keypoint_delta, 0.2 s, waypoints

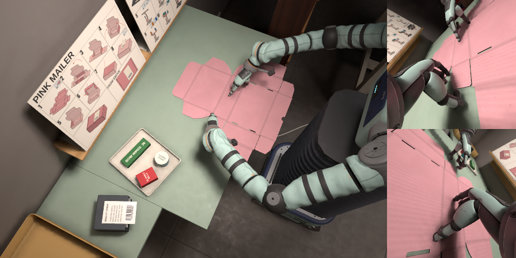R 208 1167 702, -2 100 -1, -82 -2 -57, 61, tips 12 -11 103, 13 88 104, 5 37 63. L 88 1167 516, -1 99 13, 8 14 -99, 27, tips 13 -12 90, 13 -67 92, 5 -37 63. Base. Camera 1178, 1 92 40, 100 -1 0

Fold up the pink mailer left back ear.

R503508503485500488509498505t503505502i500499500m501500500 L500500501500501495499500504t500500500i500500500m500500500
